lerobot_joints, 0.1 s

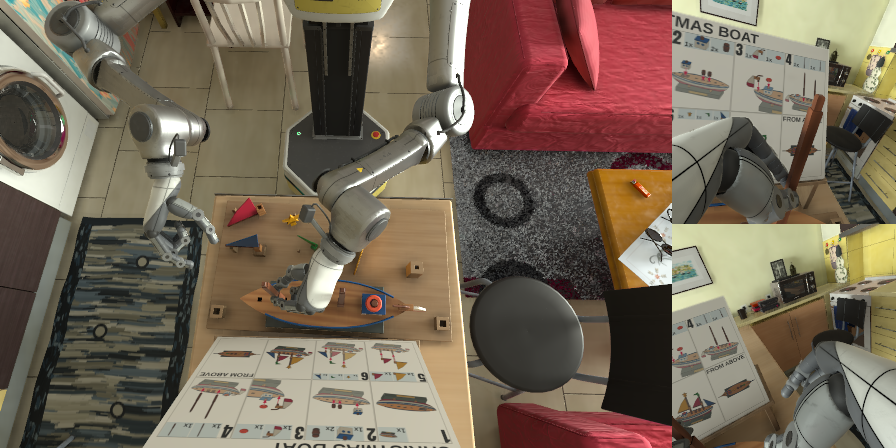R joints 51 64 -54 111 26 -56 129, 764 -253 1123, 49 58 -65, 76 -64 0, 29, tips 13 20 134, 16 82 135, 7 47 80, -11 44 71. L joints 64 14 -39 68 43 -51 70, 841 -101 1091, 4 -72 -69, -100 -5 -1, 0, tips 17 -39 134, 18 -58 135, 7 -49 68, -11 -47 60. Torso joints 782. Base. Camera 931 9 1767, -33 0 -94, -2 100 0
{"right_j1.pos": 51.2, "right_j2.pos": 64.1, "right_j3.pos": -53.9, "right_j4.pos": 110.9, "right_j5.pos": 26.1, "right_j6.pos": -55.6, "right_j7.pos": 129.2, "right_grip.pos": 28, "right_thumb_x.pos": 13.5, "right_thumb_y.pos": 19.5, "right_thumb_z.pos": 133.9, "right_index_x.pos": 16.3, "right_index_y.pos": 81.8, "right_index_z.pos": 135.0, "right_middle_x.pos": 6.9, "right_middle_y.pos": 46.7, "right_middle_z.pos": 80.1, "right_ring_x.pos": -10.8, "right_ring_y.pos": 43.5, "right_ring_z.pos": 71.1, "left_j1.pos": 64.3, "left_j2.pos": 13.7, "left_j3.pos": -38.9, "left_j4.pos": 67.7, "left_j5.pos": 42.6, "left_j6.pos": -50.9, "left_j7.pos": 69.9, "left_grip.pos": 0, "left_thumb_x.pos": 16.6, "left_thumb_y.pos": -38.6, "left_thumb_z.pos": 133.6, "left_index_x.pos": 18.1, "left_index_y.pos": -57.5, "left_index_z.pos": 135.5, "left_middle_x.pos": 7.1, "left_middle_y.pos": -48.5, "left_middle_z.pos": 67.7, "left_ring_x.pos": -10.8, "left_ring_y.pos": -46.9, "left_ring_z.pos": 60.2, "t1.pos": 782.3, "forward.pos": 0.0, "left.pos": 0.0, "turn_left.pos": 0.0}

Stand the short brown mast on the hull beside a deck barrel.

{"right_j1.pos": 51.2, "right_j2.pos": 64.1, "right_j3.pos": -53.9, "right_j4.pos": 110.9, "right_j5.pos": 26.1, "right_j6.pos": -55.6, "right_j7.pos": 129.2, "right_grip.pos": 28, "right_thumb_x.pos": 13.5, "right_thumb_y.pos": 19.5, "right_thumb_z.pos": 133.8, "right_index_x.pos": 16.3, "right_index_y.pos": 81.8, "right_index_z.pos": 135.0, "right_middle_x.pos": 6.9, "right_middle_y.pos": 46.8, "right_middle_z.pos": 79.9, "right_ring_x.pos": -10.8, "right_ring_y.pos": 43.5, "right_ring_z.pos": 71.2, "left_j1.pos": 64.2, "left_j2.pos": 13.5, "left_j3.pos": -39.0, "left_j4.pos": 67.9, "left_j5.pos": 41.3, "left_j6.pos": -51.3, "left_j7.pos": 71.0, "left_grip.pos": 0, "left_thumb_x.pos": 21.1, "left_thumb_y.pos": -76.8, "left_thumb_z.pos": 113.5, "left_index_x.pos": 25.8, "left_index_y.pos": -18.9, "left_index_z.pos": 111.2, "left_middle_x.pos": 7.1, "left_middle_y.pos": -48.2, "left_middle_z.pos": 67.4, "left_ring_x.pos": -10.8, "left_ring_y.pos": -46.9, "left_ring_z.pos": 60.2, "t1.pos": 782.3, "forward.pos": -0.1, "left.pos": 0.0, "turn_left.pos": 0.0}
